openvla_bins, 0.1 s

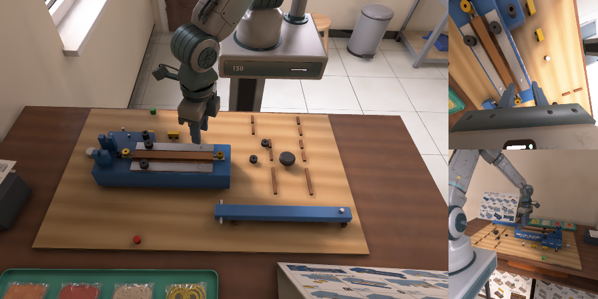R -58 -41 702, -3 63 78, 32 -73 61, 36. Base. Camera 646, 3 -63 -77

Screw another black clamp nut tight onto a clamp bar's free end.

139 128 129 128 106 101 83 128 128 128
